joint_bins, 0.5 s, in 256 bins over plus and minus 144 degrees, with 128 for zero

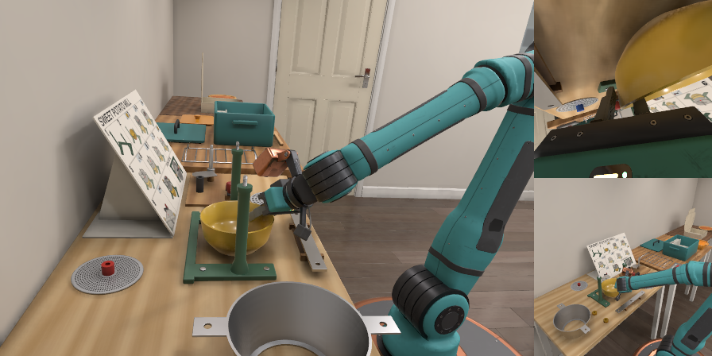R joints -11 -22 142 -60 46 109, 493 -60 47, 53 -54 -66, 81 56 19, 26. Camera 575 724 425, -11 -93 -34, -99 9 8

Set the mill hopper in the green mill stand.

128 125 123 134 132 119 61
